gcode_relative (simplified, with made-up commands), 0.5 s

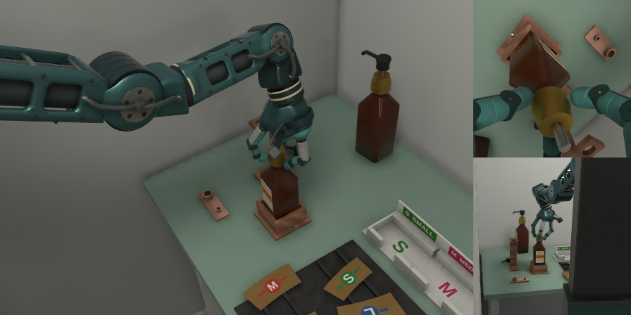R 601 152 197, -10 25 -96, -35 90 27, 42, tips 0 -30 152, 25 14 152, -26 15 153. Base. Camera 333 -522 872, 19 71 -68, 93 -36 -11

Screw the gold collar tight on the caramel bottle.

G91 G1 X0.8 Y0.7 Z0.0 A-0.1 B-0.2 C60.2 S42.2
